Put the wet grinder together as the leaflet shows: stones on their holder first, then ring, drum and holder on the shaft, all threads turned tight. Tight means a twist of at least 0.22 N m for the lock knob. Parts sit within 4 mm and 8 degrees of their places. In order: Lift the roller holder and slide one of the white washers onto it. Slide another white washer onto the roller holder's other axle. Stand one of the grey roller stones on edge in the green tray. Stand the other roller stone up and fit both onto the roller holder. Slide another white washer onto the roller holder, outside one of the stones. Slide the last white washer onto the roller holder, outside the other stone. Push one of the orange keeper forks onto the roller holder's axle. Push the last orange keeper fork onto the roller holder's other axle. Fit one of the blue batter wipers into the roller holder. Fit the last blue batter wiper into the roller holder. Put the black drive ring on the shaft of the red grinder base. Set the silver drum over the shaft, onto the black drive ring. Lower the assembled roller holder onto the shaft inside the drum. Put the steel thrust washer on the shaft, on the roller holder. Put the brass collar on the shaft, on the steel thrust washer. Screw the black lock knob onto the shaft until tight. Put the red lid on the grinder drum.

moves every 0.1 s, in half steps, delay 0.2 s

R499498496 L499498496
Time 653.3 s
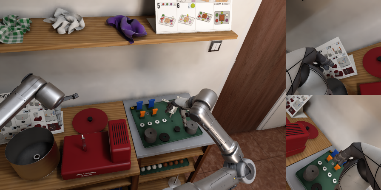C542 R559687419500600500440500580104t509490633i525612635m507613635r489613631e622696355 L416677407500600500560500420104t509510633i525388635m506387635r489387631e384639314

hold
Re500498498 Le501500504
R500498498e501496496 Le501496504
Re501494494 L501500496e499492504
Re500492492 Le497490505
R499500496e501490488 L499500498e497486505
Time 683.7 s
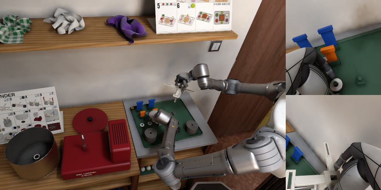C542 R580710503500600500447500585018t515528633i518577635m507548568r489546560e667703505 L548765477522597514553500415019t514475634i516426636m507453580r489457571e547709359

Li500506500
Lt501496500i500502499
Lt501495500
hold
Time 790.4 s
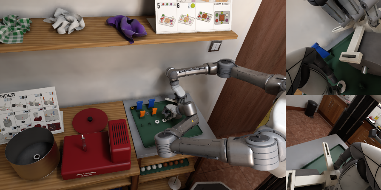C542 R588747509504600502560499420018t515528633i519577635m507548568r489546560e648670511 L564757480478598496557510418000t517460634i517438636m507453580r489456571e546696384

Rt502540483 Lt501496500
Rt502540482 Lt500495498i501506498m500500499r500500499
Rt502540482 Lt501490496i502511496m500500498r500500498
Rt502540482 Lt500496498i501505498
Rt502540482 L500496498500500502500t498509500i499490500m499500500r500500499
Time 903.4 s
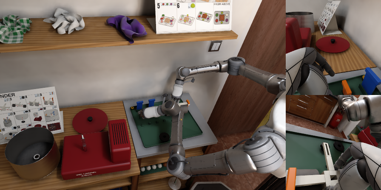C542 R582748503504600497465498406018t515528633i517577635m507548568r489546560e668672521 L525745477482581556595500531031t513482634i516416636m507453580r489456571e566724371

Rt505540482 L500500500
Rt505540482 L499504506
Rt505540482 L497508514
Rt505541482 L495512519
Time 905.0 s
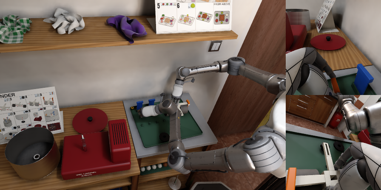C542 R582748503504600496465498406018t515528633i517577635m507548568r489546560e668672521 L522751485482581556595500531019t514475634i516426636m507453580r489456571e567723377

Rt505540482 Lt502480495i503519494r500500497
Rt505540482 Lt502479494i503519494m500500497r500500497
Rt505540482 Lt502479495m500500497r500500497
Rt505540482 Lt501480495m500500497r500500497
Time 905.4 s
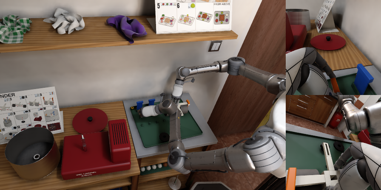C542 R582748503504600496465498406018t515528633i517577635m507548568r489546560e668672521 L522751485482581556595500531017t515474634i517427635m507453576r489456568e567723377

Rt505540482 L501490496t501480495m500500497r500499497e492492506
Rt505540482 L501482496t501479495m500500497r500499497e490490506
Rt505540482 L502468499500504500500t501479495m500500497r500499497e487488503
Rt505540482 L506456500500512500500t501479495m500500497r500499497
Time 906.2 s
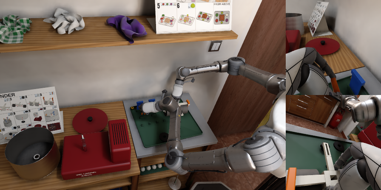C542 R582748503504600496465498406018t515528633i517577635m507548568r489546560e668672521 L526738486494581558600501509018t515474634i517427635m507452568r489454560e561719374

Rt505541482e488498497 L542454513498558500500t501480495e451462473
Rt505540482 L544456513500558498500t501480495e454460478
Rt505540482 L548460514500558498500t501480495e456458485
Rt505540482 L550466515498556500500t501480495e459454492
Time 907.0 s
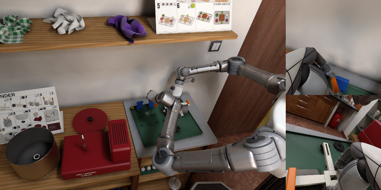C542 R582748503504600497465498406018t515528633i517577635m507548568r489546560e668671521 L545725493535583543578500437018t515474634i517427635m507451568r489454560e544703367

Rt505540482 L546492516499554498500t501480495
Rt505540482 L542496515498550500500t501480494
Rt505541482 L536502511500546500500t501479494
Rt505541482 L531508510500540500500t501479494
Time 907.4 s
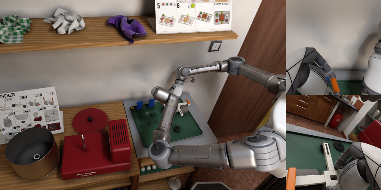C542 R582748503504600497465498406018t515528633i517577635m507548568r489546560e668671521 L556723496549583525548499412018t515474634i517427635m507451568r489454560e539692371

Rt505540482 L521510507500530500500t501480495
Rt505540482 L514506503500520500500t501480495
Rt505540482 L507502498500510500500t501480495
Rt505540482 L503498497t501480495
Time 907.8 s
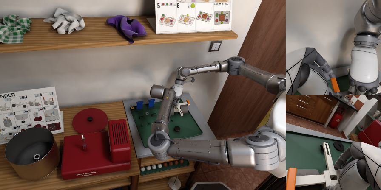C542 R582748503504600497465498406018t515528633i517577635m507548568r489546560e668671521 L561726498554583513525499403018t515474634i517427635m507451568r489454560e538688377

Rt505540482 Lt501480495
Rt505541482 Lt501480495
Rt505541482 Lt501480495
Rt505540482 Lt501480495
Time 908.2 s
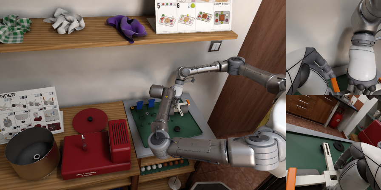C542 R582748503504600497465498406018t515528633i517577635m507548568r489546560e668671521 L561726498554583513525499403018t515474634i517427635m507451568r489454560e538687377

Rt505540482 Lt501479495
Rt505540482 Lt501479495
Rt505540482 Lt501479495
Rt505540482 Lt501479494
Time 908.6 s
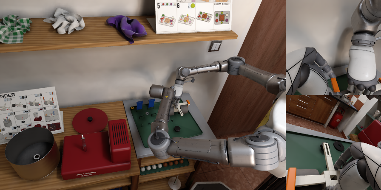C542 R582748503504600497465498406018t515528633i517577635m507548568r489546560e668671521 L561726498554583513525499403018t515474634i517427635m507451568r489454560e538687377

Rt505540482 L501498496t501479494
Rt505540482 L501500496t501479494
Rt505540482 L501502496t501480494
Rt505540482 L500506498498498500500t501480494
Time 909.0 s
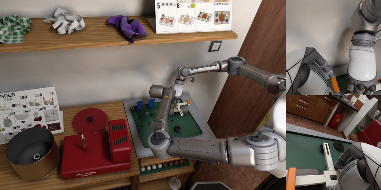C542 R582748503504600497465498406018t515528633i517577635m507548568r489546560e668671521 L560726498554583513525499403018t515473634i517427635m507451568r489454560e538688377

Rt505541482 L500508498t501480494
Rt505541482 L501510496t501480495
Rt505540482 L501510496t501480495
Rt505540482 L503506497t501480495
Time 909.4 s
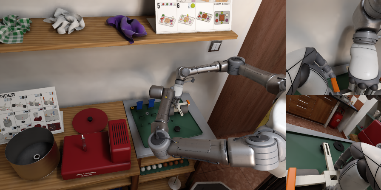C542 R582748503504600497465498406018t515528633i517577635m507548568r489546560e668671521 L560728498554583512525498403018t515473634i517427635m507451568r489454560e539688377

Rt505541482 L503502497t501480495
Rt505541482 Lt501480495
Rt505540482 Lt501480495
Rt505540482 Lt501479495
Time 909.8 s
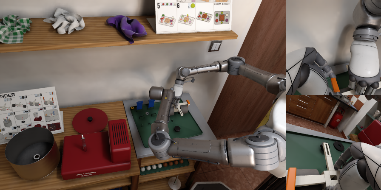C542 R582748503504600497465498406018t515528633i517577635m507548568r489546560e668671521 L560730498554583512525498403018t515474634i517427635m507451568r489454560e539689377

Rt505540482 Lt501479495
Rt505541482 Lt501479495
Rt505541482 L501504496t501479494
Rt505541482 L501512496t501479494
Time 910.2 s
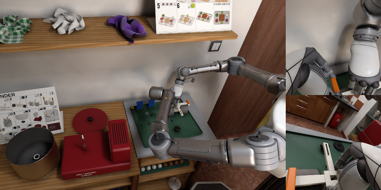C542 R582748503504600496465498406018t515528633i517577635m507548568r489546560e668671521 L560730498554583512525498403018t515474634i517427635m507451568r489454560e539689377

Rt505540482 L503526497t501480494e507508506
Rt505540482 L503540497501500502500t501480495e509514506
Rt505540482 L503544497t501480495
Rt505541482 L501540496t501480495
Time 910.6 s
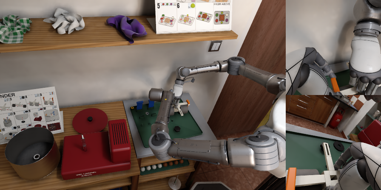C542 R582748503504600497465498406018t515528633i517577635m507548568r489546560e668671521 L560736498553584512525498403018t515474634i517427635m507451568r489454560e540691377

Rt505541482 L501528496502498500500t501479495
Rt505541482 L503516497t501479495i502519495
Rt505540482 L503506497t501479495
Rt505540482 Lt501479494
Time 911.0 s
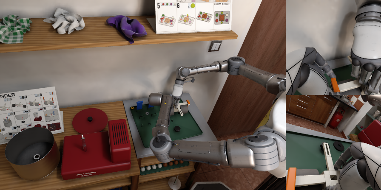C542 R582748503504600497465498406018t515528633i517577635m507548568r489546560e668671521 L560743497553584513526498403018t515474634i517427635m507451568r489454560e542695377

Rt505541482 Lt501480494
Rt505541482 Lt501480494
Rt505539484i506459483 Lt501480494
R501500496t502520494i502479494 Lt501480495
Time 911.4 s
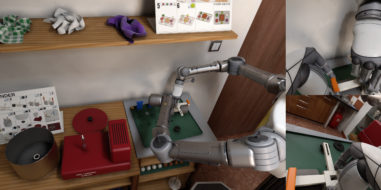C542 R582748503504600497465498406018t515528633i517577635m507548568r489546560e668671521 L560743497553584513526499403018t515473634i516427635m507451568r489454560e542695377

Rt500500499i501500500 Lt501480495
R503500497t500500499i501501500 Lt501480495
R502502499t500501500i500501500 L500498498t500480495
R502502499t500501500i500501500 Lt500480495
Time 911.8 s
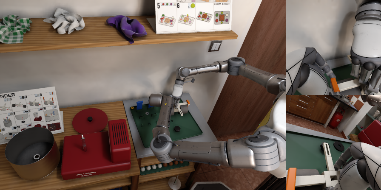C542 R582748503504600497465498406021t515526633i517578635m507548568r489546560e668672521 L560743497553584513526499403018t515473634i516427636m507451568r489454560e542695377

Rt500499500i500501500 Lt500480495
Rt499496500i500505500m500500501r500499501 Lt500480495
Rt498489500i500510500m500499506r500498505 Lt500480495
Rt498487500i500511500m500498508r500499506 Lt500480495i504520494
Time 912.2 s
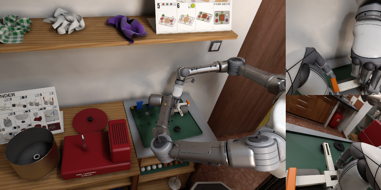C542 R582748503504600497465498406026t514523633i517582635m507548569r489546561e668672521 L560743497553584513526499403018t515473634i516427636m507451568r489454560e542695377

Rt499492500i500505500m500498508r500499506 Lt500480495
R503490497t500499500i499500500m500500506r500499506 Lt500480495i503520494
R503480497502498500500i499497500r500499505 Lt500480495
R509468498502494507500i499497500m500501502e506478508 Lt500480495
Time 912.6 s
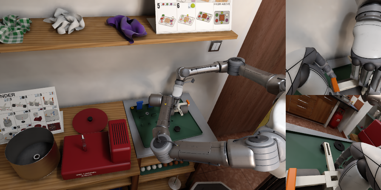C542 R582747503504600497465498406038t513514633i516589635m507547578r489544569e668672521 L560743497553584513526499403018t515473634i517427636m507451568r489454560e542695377

R516458500504486516500t500499500i500499500m500500502e528478513 Lt500480494
R531454502506478526500t500502500i500497500m500500501r500500501e549484519 Lt500480494
R543460503508470535500i500496500e569492520 Lt500480494
R550468507506468541500i500496500e582500517 Lt500480495
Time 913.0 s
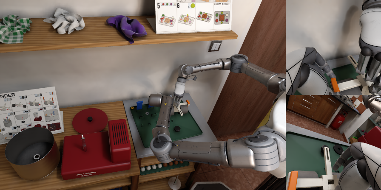C542 R586739503490599500477498403035t513515633i516586635m507547580r489544571e676667524 L560743497553584513526499403018t515473634i516427635m507451568r489454560e542695377

R556476508504468542500t500502500e586508512 Lt500480495
R555486510502470542500t500502500e583510507 Lt500480495
R555494512500472541500i501496500 Lt499480495
R553502511498476541500t500511499i501487498m500500498r500500497 Lt499480495
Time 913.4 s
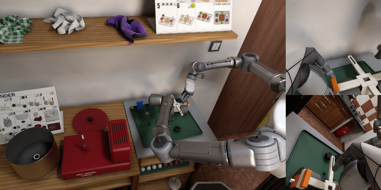C542 R595735505463593499498498400032t513517633i516583635m507547580r489544572e695667528 L560743497553584513526499403018t515473634i516427635m507451568r489454560e542695377

R549510510496478538500t500501500i500500501m500500501r500499500 Lt499480495
R541518510495480536500t500499501i500504501m500500501r500500501 Lt499480494
R533522508495482536500m500500501 Lt499480494
R523520506495486530500i500502500 Lt499480495
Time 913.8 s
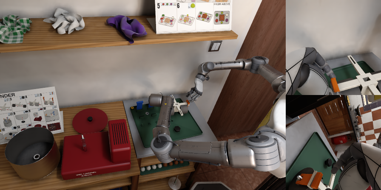C542 R605737508436576488518499402028t514520634i517581636m507547580r489543571e711673526 L560743497553584513526499403018t515473634i516427635m507451568r489454560e542695377

R514516503497490520500 Lt499480495
R506508500498496510500 Lt499480495
R501502496 Lt499480495
R499498498500500500500 Lt499480495
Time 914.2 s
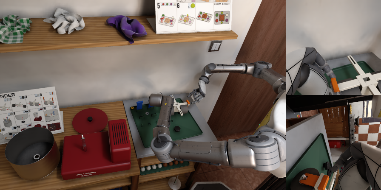C542 R608739509428567482523498403030t513519634i517582636m507547580r489544572e716679523 L560743498553584513526499403018t515473634i516427635m507451568r489454560e542695377

R499498498 Lt499480495
Lt499480495
Lt499480494
Lt499480494
R499498498 Lt499480495
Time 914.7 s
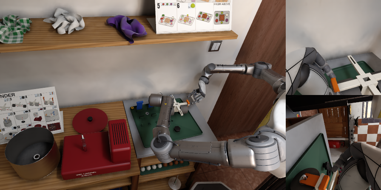C542 R607739509428567482523498403030t513519634i517582636m507547580r489544572e716679523 L560743498553584513526499403018t515473634i516427635m507451568r489454560e542695377

Lt499480495
Lt499480495
Lt499480495
Lt498480495
Lt498480495
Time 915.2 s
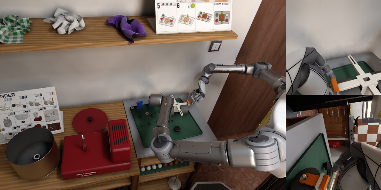C542 R607739509428567482523499403030t513519634i517582636m507547580r489544572e716679523 L560743497553584513526499403018t515473634i516427635m507451568r489454560e542695377

R497502495 Lt498480495
R493508496 Lt498480494
R489514495498500500500 Lt498480494
R489516495t501503500i500497500 Lt498480495
R491514496498500500500t501506500i500494500 Lt498480495
R493508496 Lt498480495
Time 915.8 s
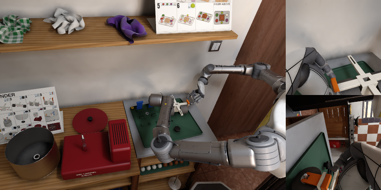C542 R605742508428567481524497403029t513519634i517582636m507547580r489544572e713682523 L560743498553584513526499403018t515473634i516427635m507451568r489454560e542695377

Rt501505500i500494500 Lt498480495
Rt501504500i500494500 Lt498480495
R501498496t501504500i500494500 Lt498480495
Rt500505499i500493498r500500499 Lt498480494
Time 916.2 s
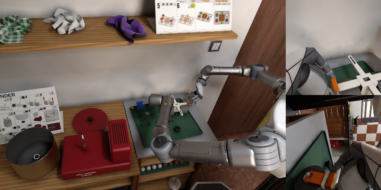C542 R604744508428567480524497403020t514525634i517575636m507547580r489544572e712683523 L560743498553584513526499403018t515473634i516427635m507451568r489454560e542695377

Rt501516496i502484495m500500497r500500497 Lt498480494
Rt503527492i504474491 Lt498480495
Rt503529490i504473490m500500496r500500497 Lt498480495
Rt503529490i504472490m500500497r500500497 Lt498480495
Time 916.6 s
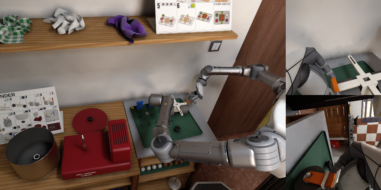C542 R604744508428567480524497403017t515526634i517573635m507547578r489544569e712683523 L560743498553584513526499403018t515473634i516427635m507451568r489454560e542695377

Rt502528491m500500497r500500497 Lt498480495
Rt502528491m500500497r500500497 Lt498480495
Rt502528491m500500497r500500497 Lt498480495
Rt503528491m500500497r500501497 Lt498485496i502515496
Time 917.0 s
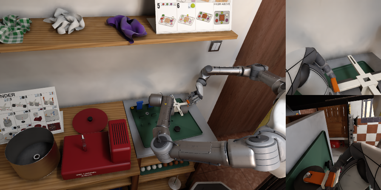C542 R604744508428567480524497403017t515527634i519573635m507547574r489544566e712683523 L560743497553584513526499403018t515473634i516427635m507451568r489454560e542695377

Rt503528491m500500497r500501497 Lt499495499i501505499
Rt503528491m500500497r500501497 Lt500501500i500499500
Rt503528491m500501497r500501498
Rt503528491r500501498 Li500499500
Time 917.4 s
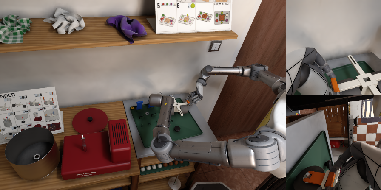C542 R604744508428567480524497403017t515527634i519573636m507547570r489545562e712683523 L560743497553584513526499403020t514475634i516425636m507451568r489454560e542695377

Rt503528491r500502499 Lt500501500
Rt503528491m500501499 Lt499503500i500498500
Rt503528491 Lt499507500i500493500m500501504r500501503
Rt503528491 Li500492500m500502507r500502506
Rt504528491 Lt499503500i500495500m500502508r500503507
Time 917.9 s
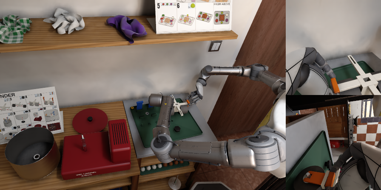C542 R604744508428567480523497403018t515527634i519573636m507549568r489547560e712683523 L560743497553584513526499403025t514478634i516422636m507452568r489454561e542695377

Rt504528491 Lm500501507r500502507
Rt504528491 Lm500500505r500501505
Rt504528491 Lm500499504
Rt504528491 Lr500500502
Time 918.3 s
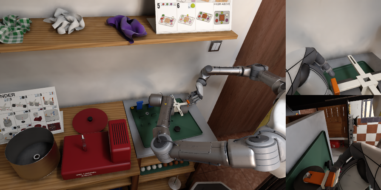C542 R604744508428567480524497403018t515527634i519573636m507549568r489547560e712683523 L560743497553584513526499403030t513481634i516417636m507454578r489457569e542695377

hold
hold
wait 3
L499490498
L497482497500500502500
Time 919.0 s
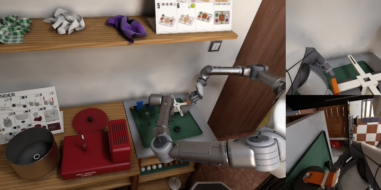C542 R604744508428567480523497403018t515527634i519573636m507549568r489547560e712683523 L560743497553584513526499403030t513481634i516417636m507453580r489457571e542695377

L487468501498500508500
L476458504497500514500t500498500i500503500
L462458513494500523500t501495500i500506500
L449466522492500533500i500506500
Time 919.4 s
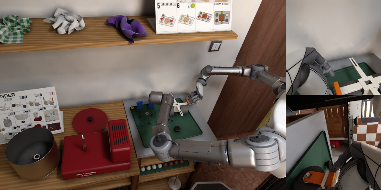C542 R604744508428567480524497403018t515527634i519573636m507549568r489547560e712683523 L557737498548587512526499404030t513481634i516418636m507453580r489457571e540691378

L439482530490498541500t501495500i500506500
L436500531487496544500t501496500i500505500
L443516531487496542500t501496500
L452524525490496539500t501496500
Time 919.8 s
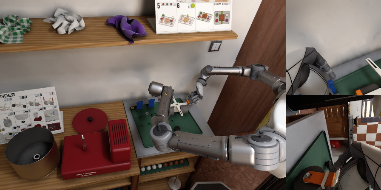C542 R604744508428567480523497403018t515527634i519573636m507549568r489547560e712683523 L542734505519598504528498404019t514475634i516426636m507453580r489457571e540682388

L467522516495496530500t500496499i500506498
L482516508497496520500t500499500i500501500
L494508500
L500504498499500504500t500500501
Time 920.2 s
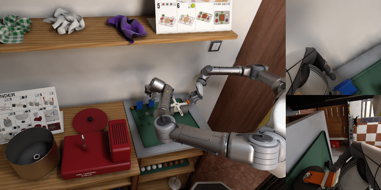C542 R604744508428567480524497403018t515527634i519573636m507549568r489547560e712683523 L535739508502600500531499405014t515471634i516430635m507453580r489457571e544681395

hold
hold
Rt507528491i502472490
hold
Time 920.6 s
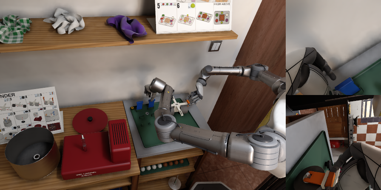C542 R604744508428567480524497403018t515527634i519573636m507549568r489547560e712683523 L535739509500600499531499405015t515471635i516427636m507453580r489457571e545681396

L501500496
Rt507529491 L505504497
L508512500502500500500
L512520501
